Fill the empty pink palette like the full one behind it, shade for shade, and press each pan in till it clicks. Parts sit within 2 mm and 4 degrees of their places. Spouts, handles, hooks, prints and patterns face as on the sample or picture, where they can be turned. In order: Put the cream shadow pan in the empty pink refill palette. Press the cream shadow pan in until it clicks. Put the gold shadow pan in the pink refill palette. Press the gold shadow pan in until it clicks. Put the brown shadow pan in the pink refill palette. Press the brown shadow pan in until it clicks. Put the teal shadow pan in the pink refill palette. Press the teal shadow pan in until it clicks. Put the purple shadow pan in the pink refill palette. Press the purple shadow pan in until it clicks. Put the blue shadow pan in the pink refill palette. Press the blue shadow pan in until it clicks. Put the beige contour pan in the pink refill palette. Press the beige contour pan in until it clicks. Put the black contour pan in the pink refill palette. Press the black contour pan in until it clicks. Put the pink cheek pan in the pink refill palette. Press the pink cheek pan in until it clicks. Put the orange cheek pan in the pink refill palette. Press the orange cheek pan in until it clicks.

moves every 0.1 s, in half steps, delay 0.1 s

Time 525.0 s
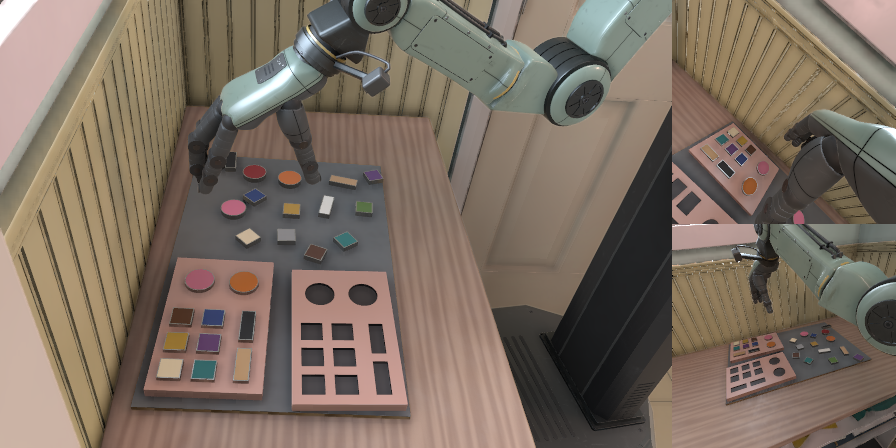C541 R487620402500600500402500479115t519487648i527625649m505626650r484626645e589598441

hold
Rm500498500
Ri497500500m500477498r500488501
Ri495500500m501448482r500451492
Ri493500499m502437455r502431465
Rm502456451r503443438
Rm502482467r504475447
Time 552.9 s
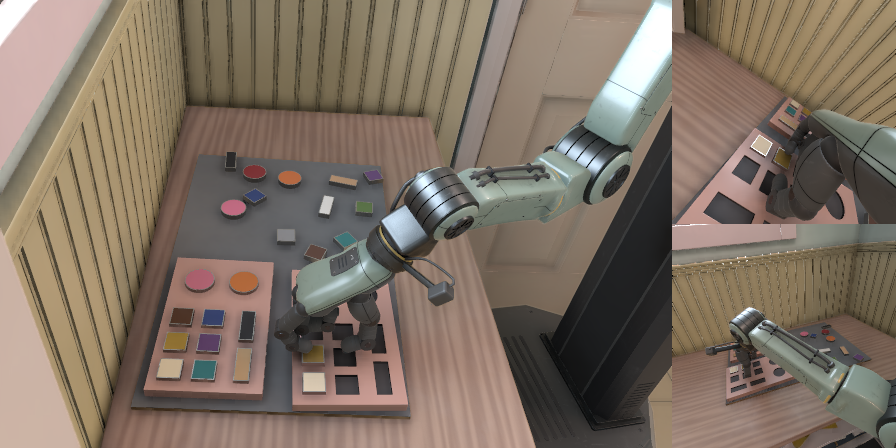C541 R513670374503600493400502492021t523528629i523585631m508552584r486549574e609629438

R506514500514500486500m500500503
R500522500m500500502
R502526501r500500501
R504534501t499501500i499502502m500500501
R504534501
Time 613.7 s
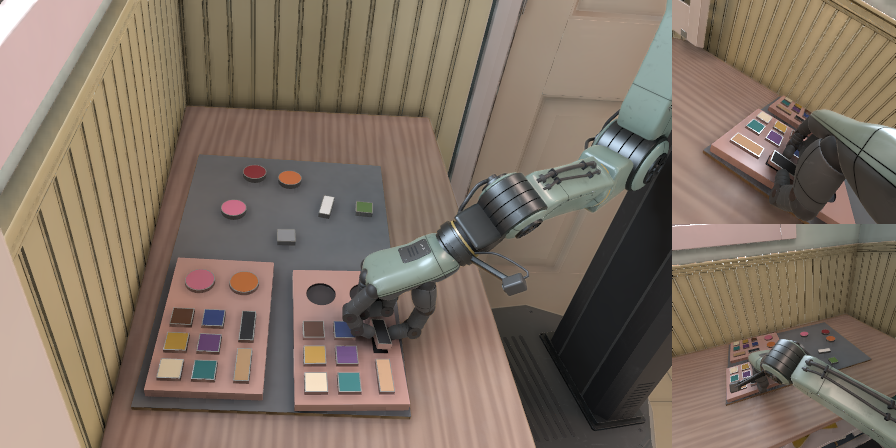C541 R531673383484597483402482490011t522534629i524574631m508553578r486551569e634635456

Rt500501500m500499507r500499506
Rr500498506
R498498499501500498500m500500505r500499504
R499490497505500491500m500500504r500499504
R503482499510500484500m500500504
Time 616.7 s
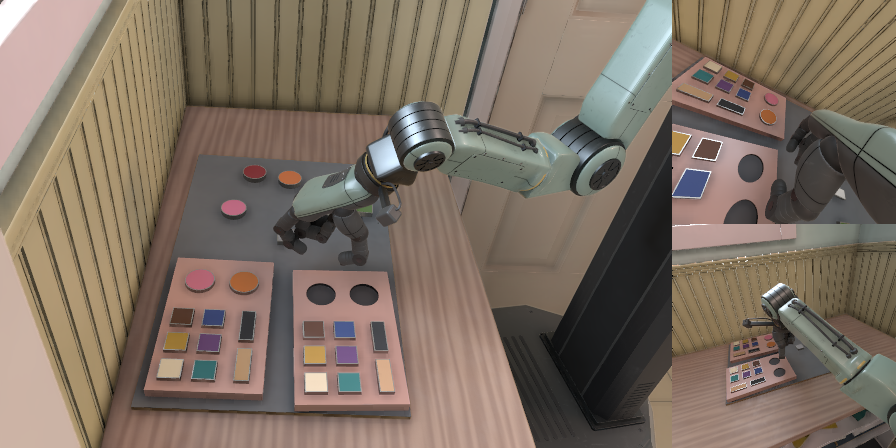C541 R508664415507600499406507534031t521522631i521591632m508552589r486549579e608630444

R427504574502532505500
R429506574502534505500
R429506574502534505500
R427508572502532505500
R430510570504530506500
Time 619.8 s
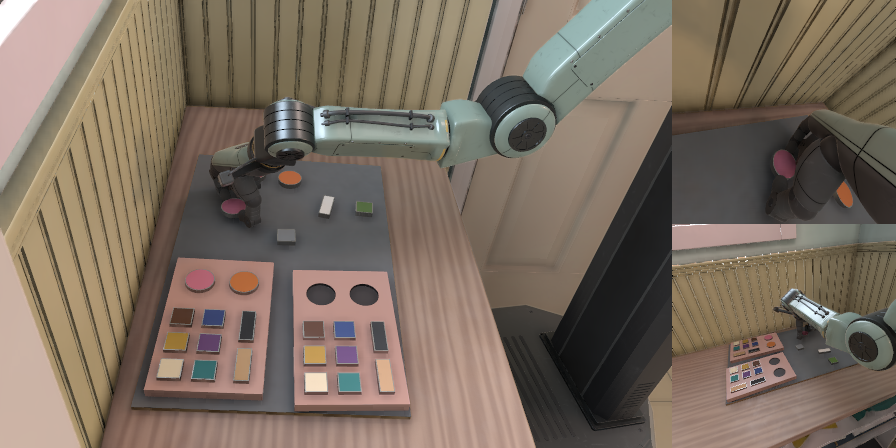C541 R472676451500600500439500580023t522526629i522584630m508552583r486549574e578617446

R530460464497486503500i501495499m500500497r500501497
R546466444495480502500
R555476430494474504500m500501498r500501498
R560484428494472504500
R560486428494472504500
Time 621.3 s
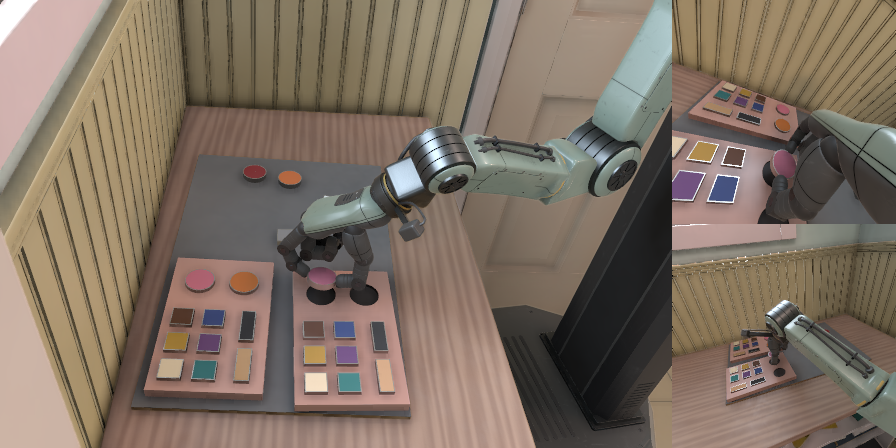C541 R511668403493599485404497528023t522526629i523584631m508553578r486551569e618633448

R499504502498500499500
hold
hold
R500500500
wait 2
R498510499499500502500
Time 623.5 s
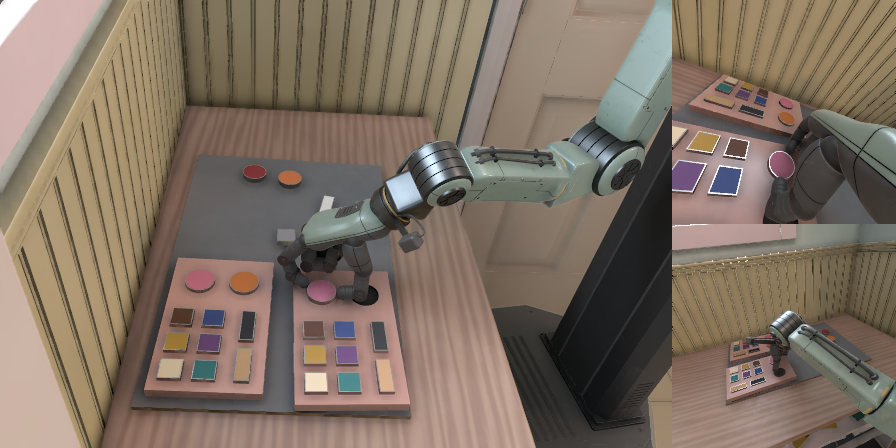C541 R511674403492598483404497528029t522523629i522588631m508553578r486551569e620633449

Rt500500499m500499505r500499505
R500502500r500499504
Rm500500503
Ri499500499m500500504r500499503
R500494500503500497500m500500505r500499504
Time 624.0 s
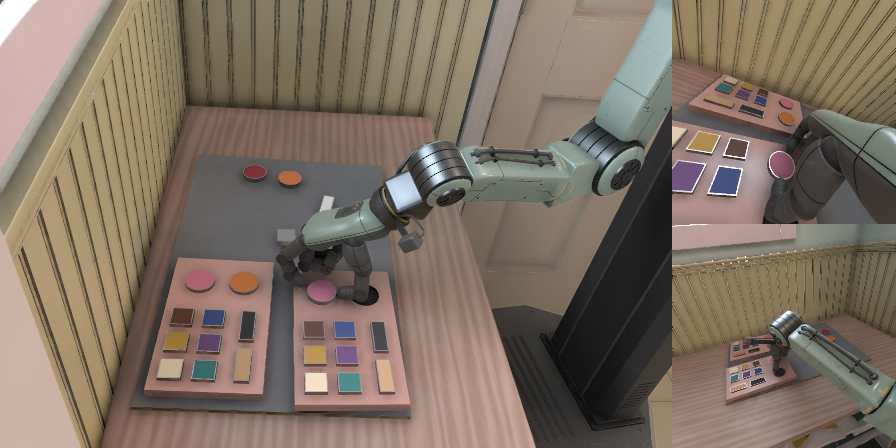C541 R510674403492598483404497528030t522522629i522590631m508552583r486549574e620633449

R501484498507500492500m500500504r500499504
R513482494510500489500m500500503r500500503
R532488488512500485500
R537492486513500481500
R528496487513498481500
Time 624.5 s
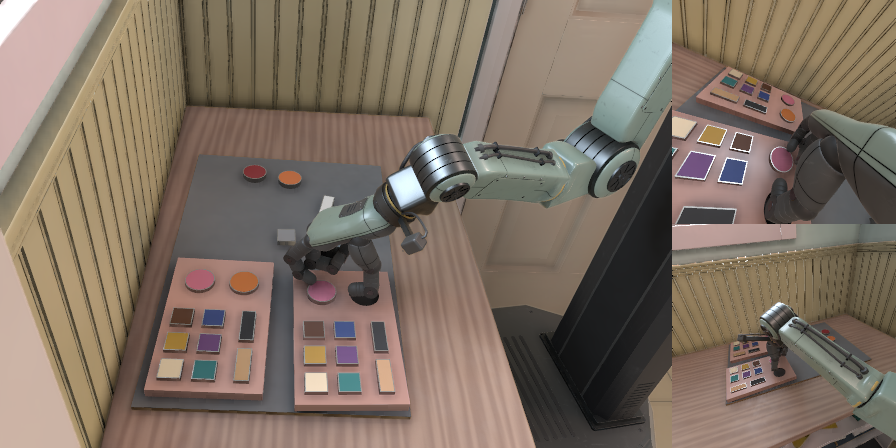C541 R515671402502600491404504528030t521522629i522590630m508552589r486549579e617633447

R515508493511498487500
R503520497
R500528500
R502532501
R504532499i499502503
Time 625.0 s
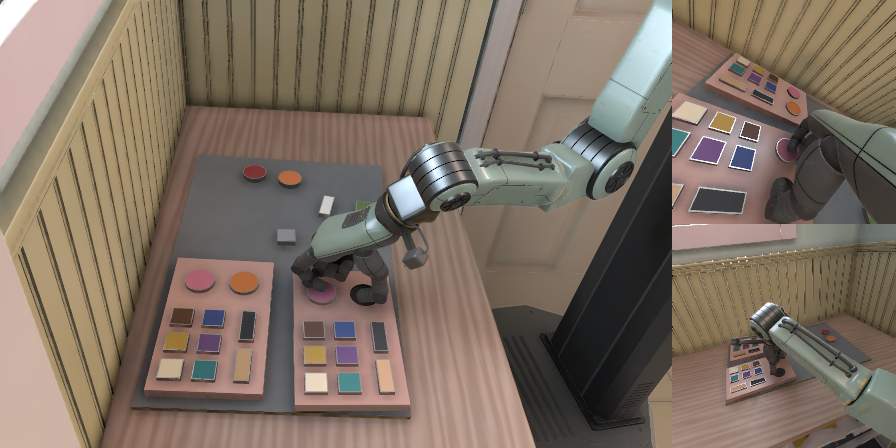C541 R518673401508600497404508528029t521522629i522588627m508552589r486549579e614632444

R505530498i499503504
Ri499504505
Ri499505506
hold
R505514498t500499502i498507509
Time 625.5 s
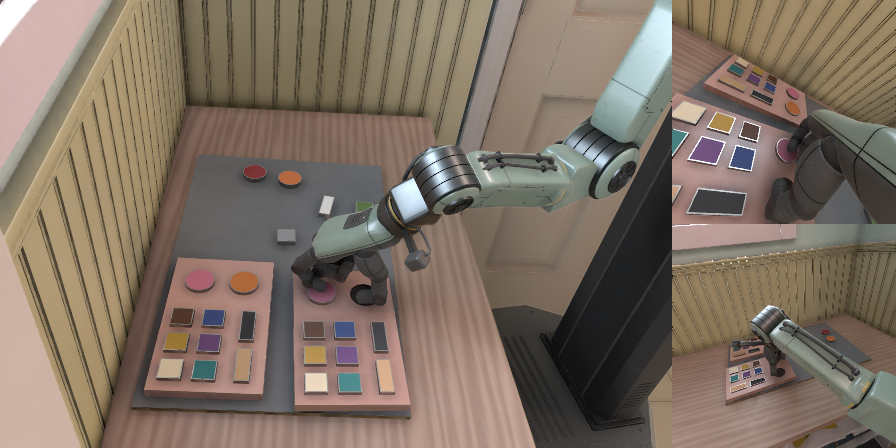C541 R518673401506600497404506528028t521522629i523587627m508552589r486549579e615632444

R504490499i498508509
R499470515501504492500i498508508
R489458543501514496500
R479460569501522498500i500499499
R473478586502530501500i501496496
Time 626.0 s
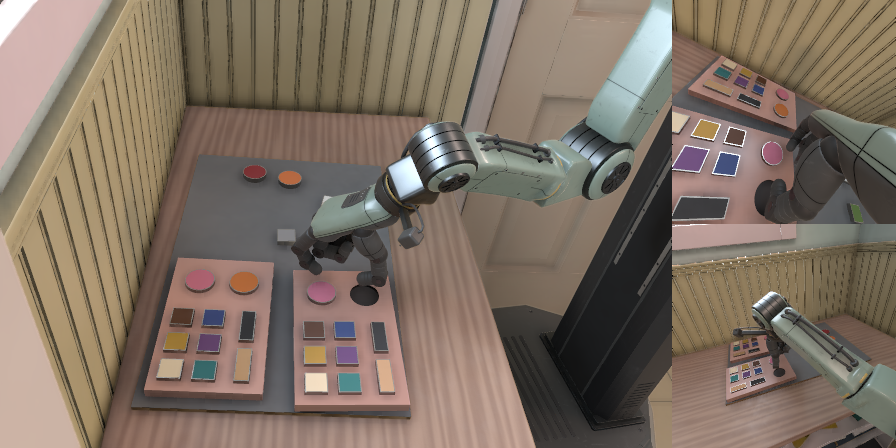C541 R517666407508600497407509535033t522522631i520596637m508552589r486549579e613632444

R469494593504532501500i501496496
R468500595504532501500
R470500595503534503500
R470502595505534504500
R470504595505534504500
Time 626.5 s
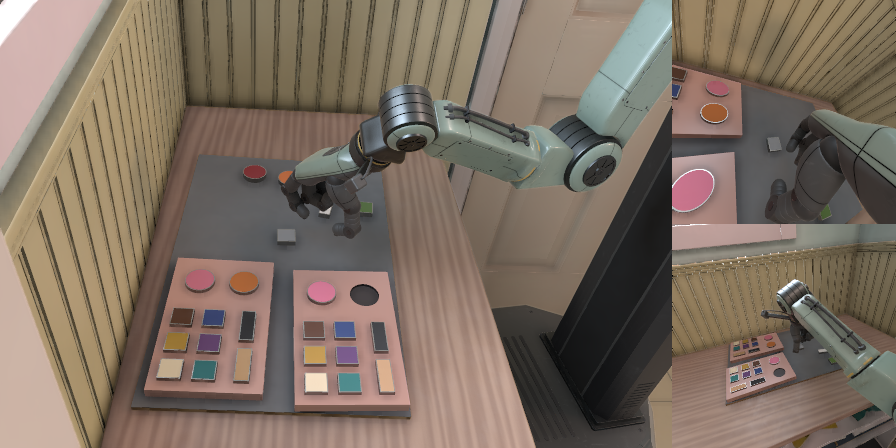C541 R508664433506600496422507562031t521522631i521591632m508552589r486549579e609631448

R470506595503534503500
R470508595503532503500
R470508595505532504500
R471510594505532504500
R470512589505532504500
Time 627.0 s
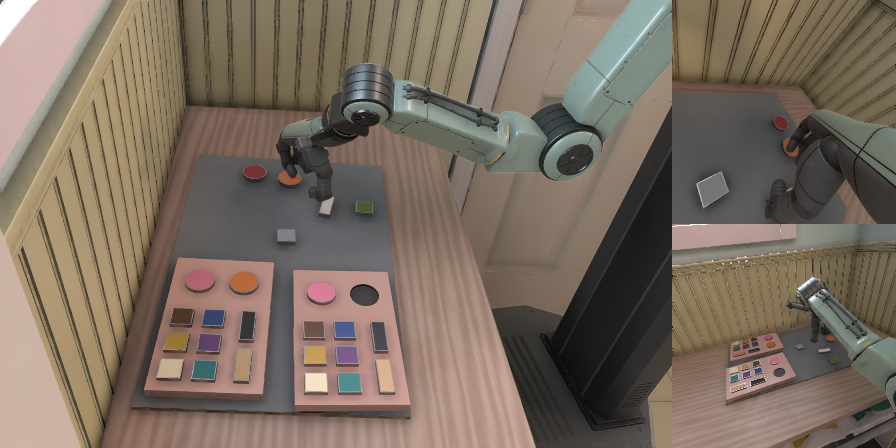C541 R500666460502600497445503584031t521522631i521591632m508552589r486549579e602629452

R475516574505526504500
R483518553503518503500
R490518533502512501500
R495512513
R499506502
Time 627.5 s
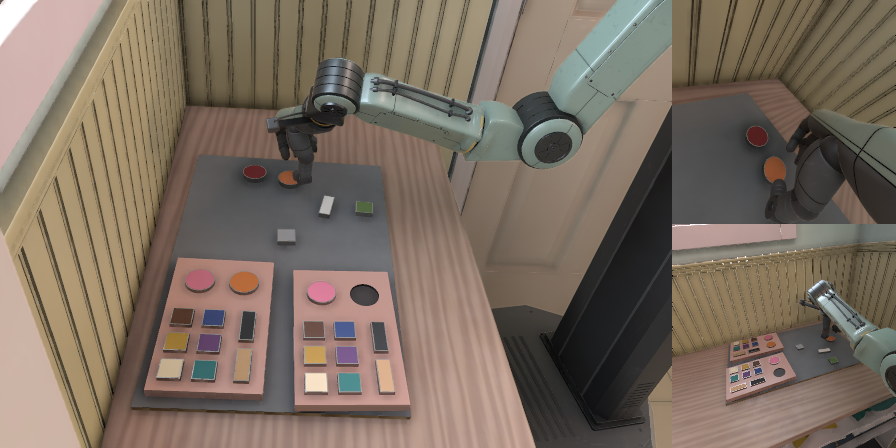C541 R495670476500600499462501593031t521522631i521591632m508552589r486549579e595626455

hold
hold
hold
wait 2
R501512498
R501524498
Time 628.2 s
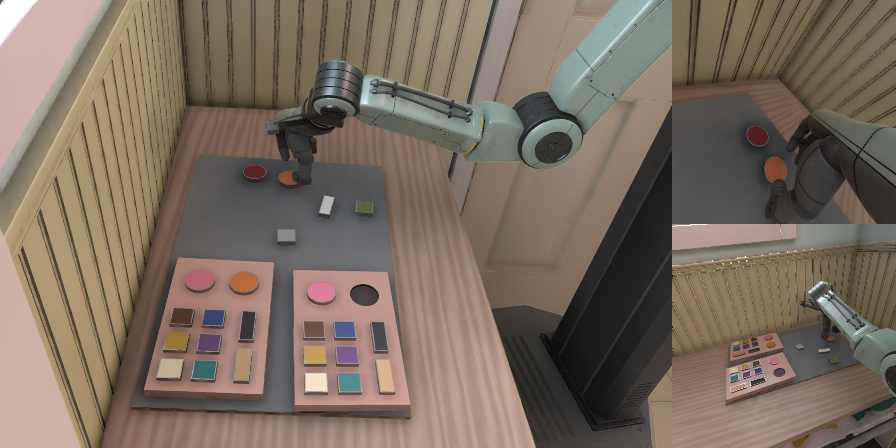C541 R495671476500600500462500593031t521522631i521591632m508552589r486549579e595626455

R501528498
R500524500t500501498i500498498
R500518500t501505498i501495498
R500514500
R500508500i501496500
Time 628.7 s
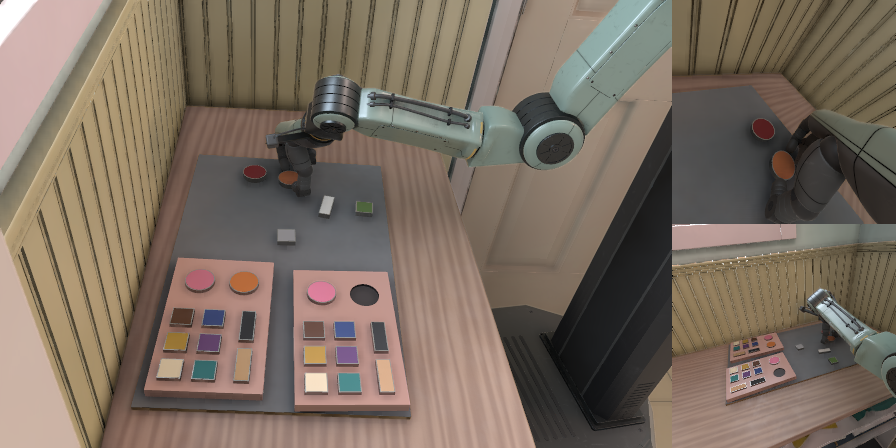C541 R495677476500600500462500593029t521522630i522590631m508552589r486549579e596627455

Rt500498500i501495500
Rt499498501i500499500
Rt499501501i500498499m500500497r500500497
Rt500503500m500500496
Rt501504498i501496499m500500496r500500496
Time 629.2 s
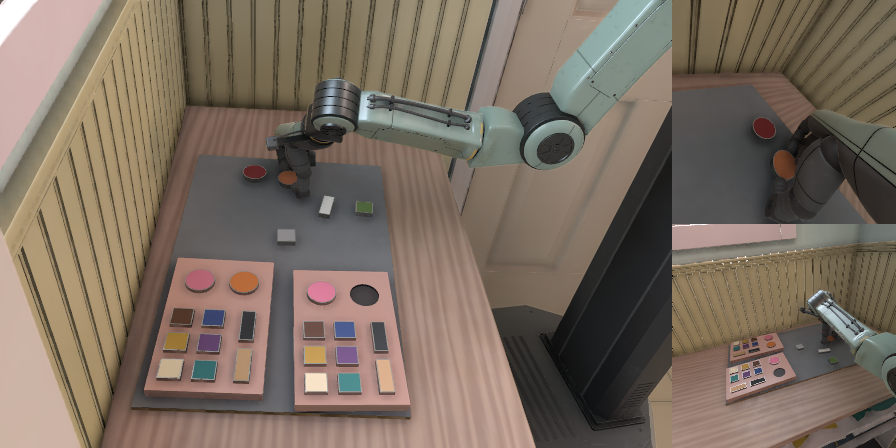C541 R495678476500600500462500593026t522524629i522585630m508552588r486549579e596627455

R500500500i501495499m500500496r500500497
R500486500m500500496r500500497
R502470494500498500500m500500496r500501497
R511462474499492502500t499501500i500497500m500500497r500501497
R525462449499486504500t499500500m500501499
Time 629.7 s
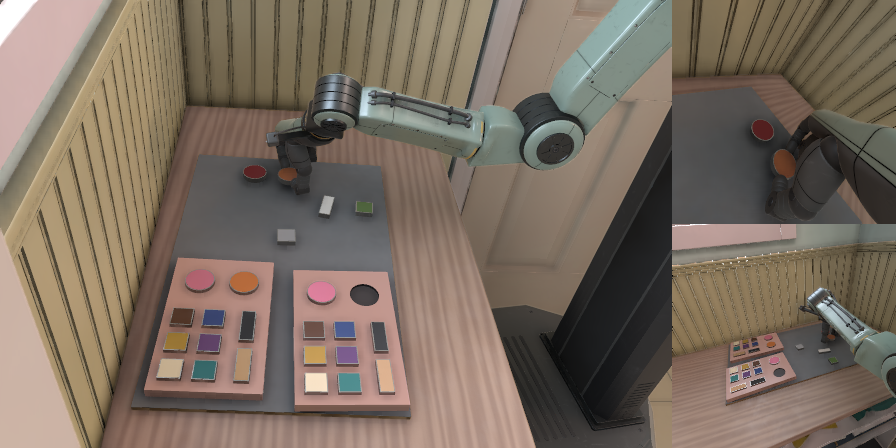C541 R495675475500600500462500592023t523526628i523585630m508552581r486549573e596627455

R535470427499480504500m500501501r500501500
R539478414496476505500r500500501
R541484411494474504500
R541488409494472504500t500502499
R541492409496472505500i501496498m500500499r500500499
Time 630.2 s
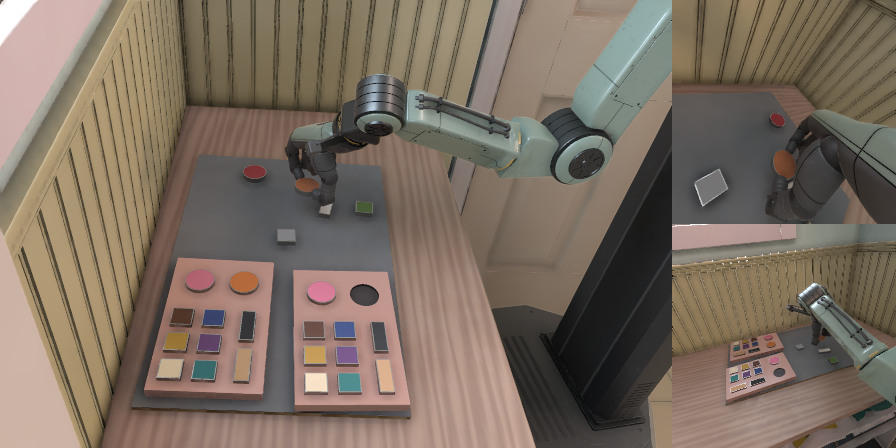C541 R504667455496600497444500583024t522526629i522584631m508553581r486550572e609631452

R541494409496474505500t500503499i501495498m500500498r500501498
R542494407494474504500
R542496407494472504500m500500498
R541498409494472504500r500500499
R540500408494472504500
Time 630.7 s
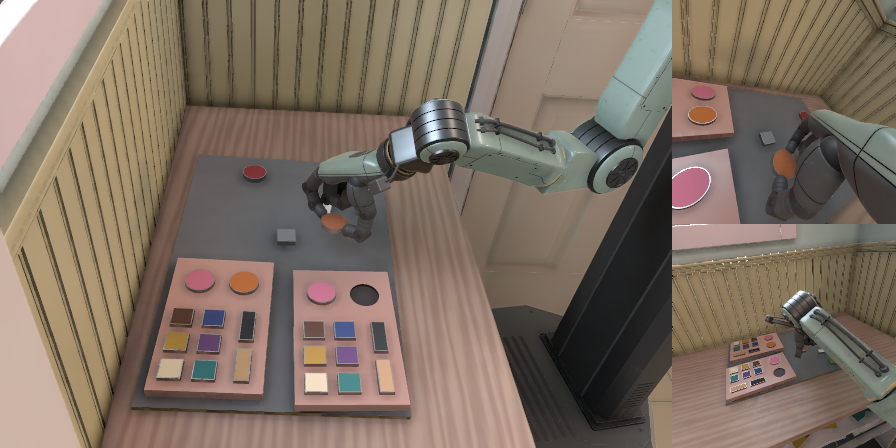C541 R516665429492599492425499566023t522526629i523584630m508553579r486551570e621634451

R539504410494474504500
R536508417494476504500
R529514436495480502500
R520518456496486501500
R510516478
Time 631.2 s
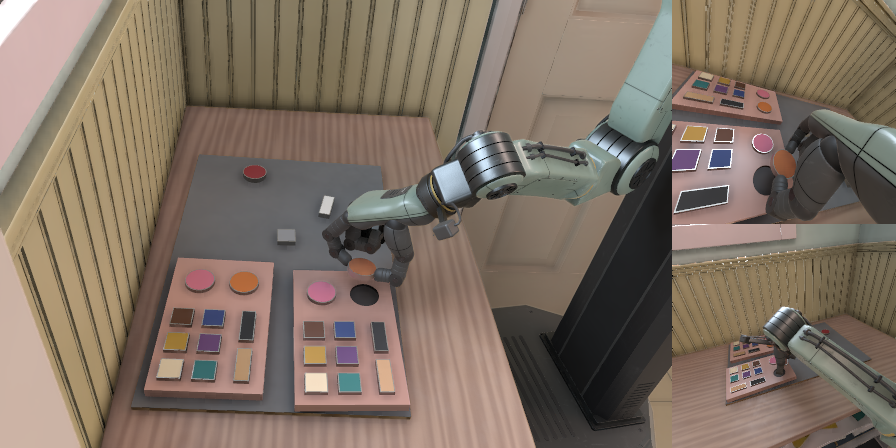C541 R526666407490599487412498547023t522526629i523584630m508553578r486550570e628634452

R500508494
R498504499t500501499i501496499
Rm500500502r500500502
hold
Ri500496499m500500503r500499502
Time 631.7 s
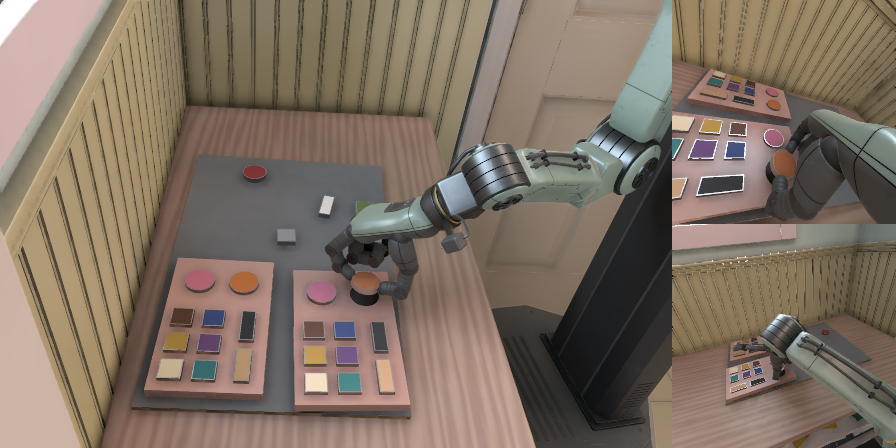C541 R527669404491598485410498544024t522526629i523584630m508553579r486550570e628634452

hold
hold
R502510501499500502500
R502520501
R502520501
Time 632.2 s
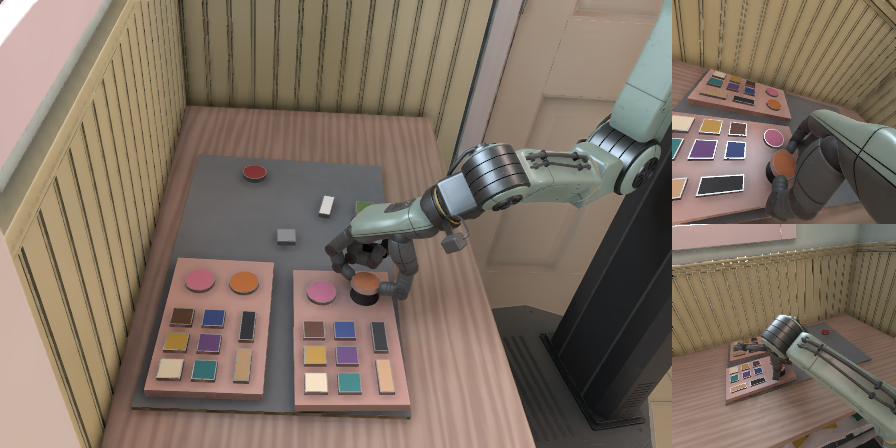C541 R527670404490598485410498545024t522526629i522584630m508553582r486550572e629635453

R500514500
R500510500
R499506502
R501504503
R502502505t500501500i501497499r500500501
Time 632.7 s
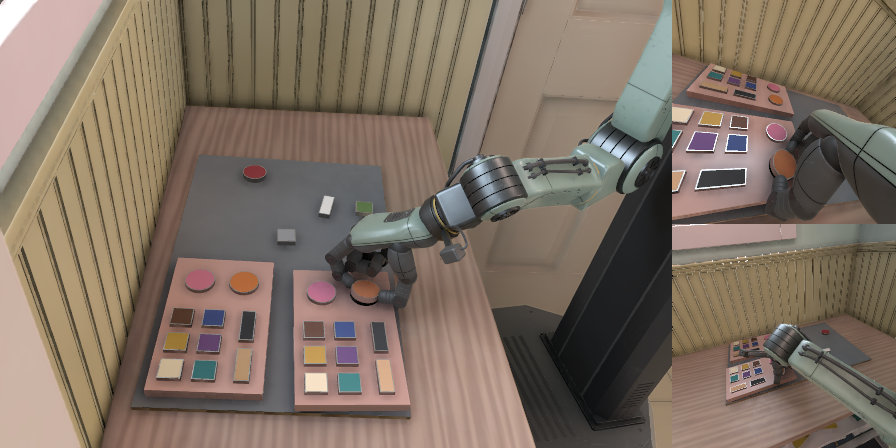C541 R527674404490598485410498544024t522526629i522584630m508553582r486550572e630635453

Ri500499500
R501500503t500499500i500501500r500500499
R501500503r500500499
Rt500499500i500501500
Rt500499500
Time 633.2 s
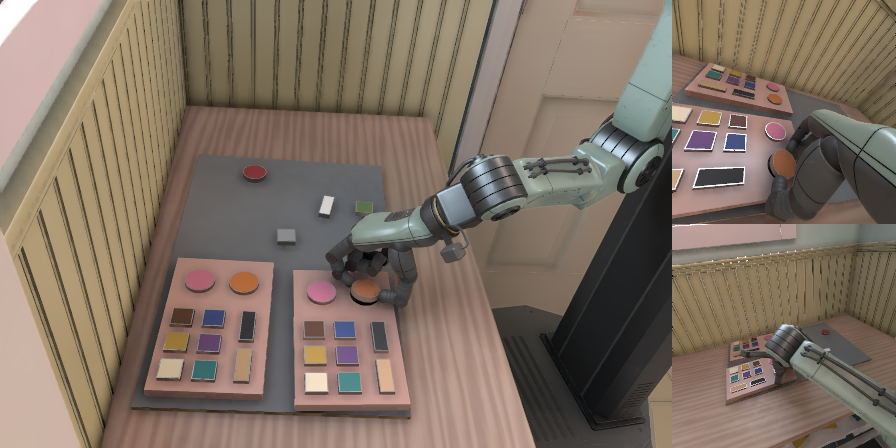C541 R527674405490598485410498544025t523525629i523586631m508553582r486550572e630635454

Rt499496501i499503500
hold
hold
Rt499498501
hold
R500500500502498501500
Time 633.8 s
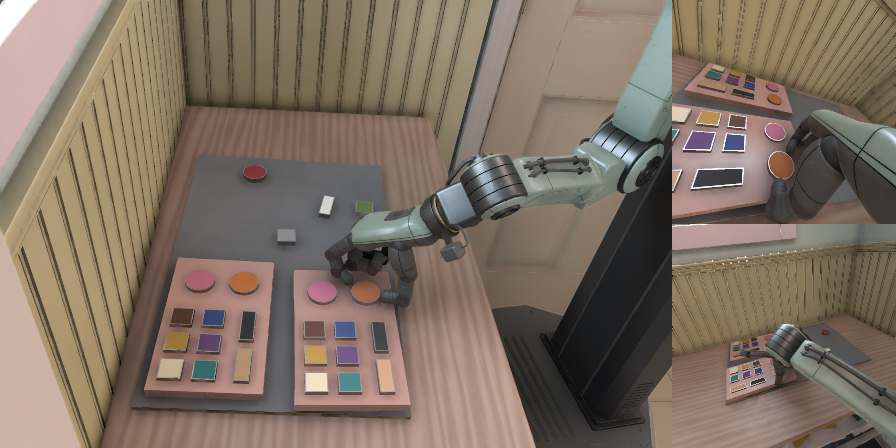C541 R527674405490598485410498544030t522522630i522589631m508553582r486550572e630635454

R501492498504498495500
R506484496506500489500
R520482486508500484500t500501499i500501499m500500502r500500503
R533486478511500481500i500501500m500499505r500499505
R530494481511498481500m500499506r500499506
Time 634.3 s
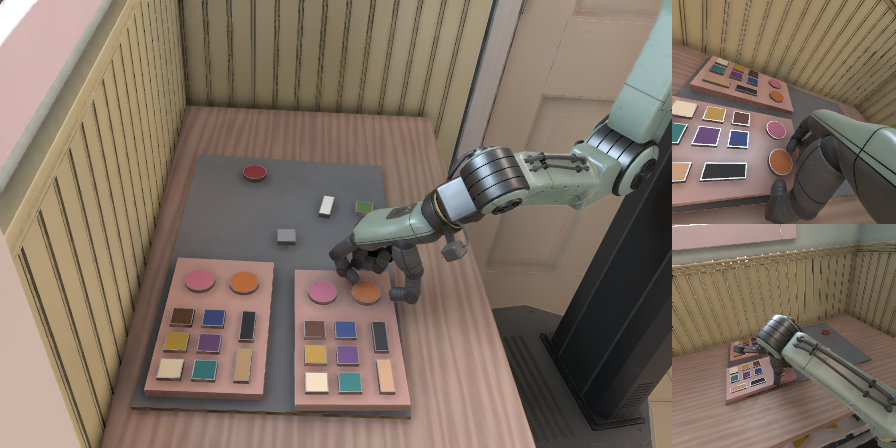C541 R531671403499600490410504544031t521521630i522590630m508553583r486549574e627634451

R519502488508498484500t500501499
R509514493504500489500m500500503r500500503
R501524496
R500528500
R503532499
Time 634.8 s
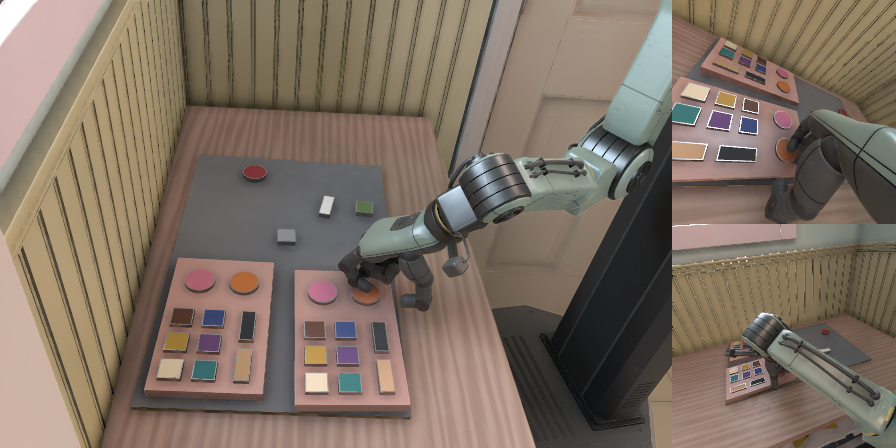C541 R535672401508600495411510544028t521523629i522588628m508552589r486548579e623633447

R503532497
R505530498i499503505
Ri499504506
Ri499505506
R505524498t500498503i498507510
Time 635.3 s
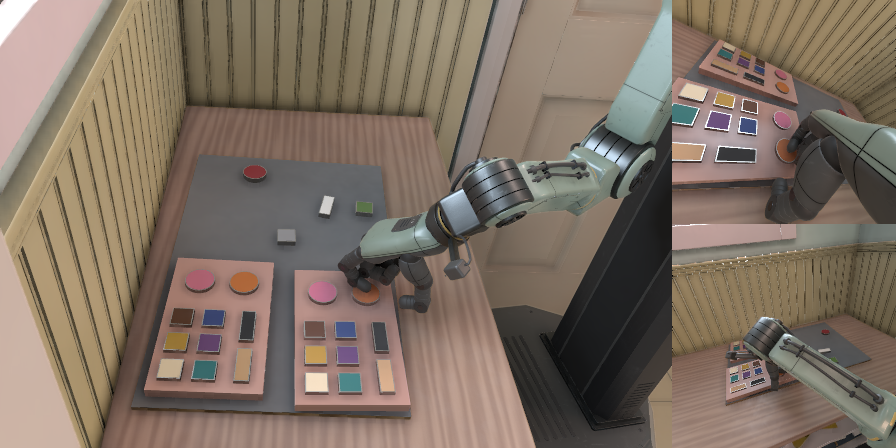C541 R534673401505600495411507545028t521523629i523587627m508552589r486549580e624634448

R505502498t496495509i497509514
R504476499501496492500t496492514i496517520
R500450511500490494500t499491515i498514519
R495432526501482498500t503493510i499511512
R491434537500472500500i501502503
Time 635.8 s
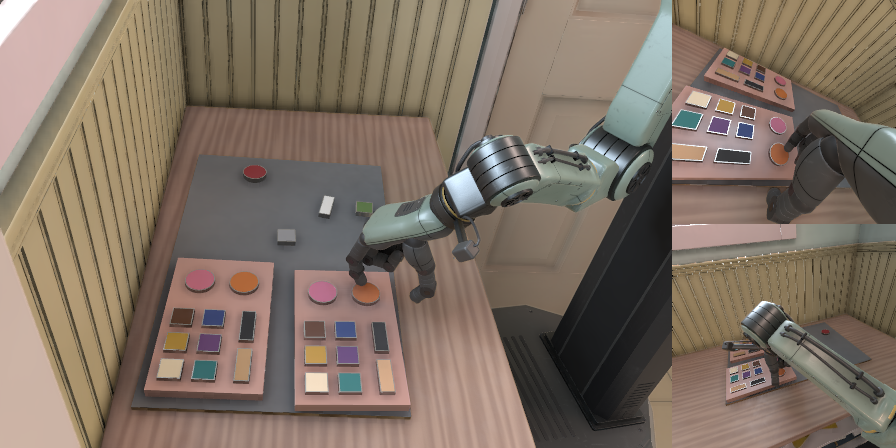C541 R535664402508600496408508539046t519512646i519603650m508552589r486549580e623634447

R493448544501466503500t502498501i500500499
R493460544501466504500t500499500
R491466543500466506500t499498500
R491470543500464506500t498499500
R493472544502464505500
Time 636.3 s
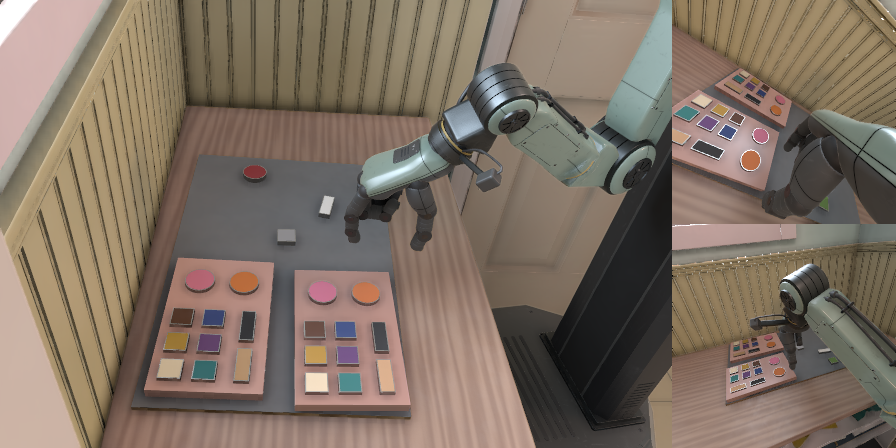C541 R532651414504600498400505508049t520509648i519603650m508552589r486549580e626634452

R493474544502466505500
R492478540501470504500
R493484531501476504500
R496488524501482504500
R497494514499488502500
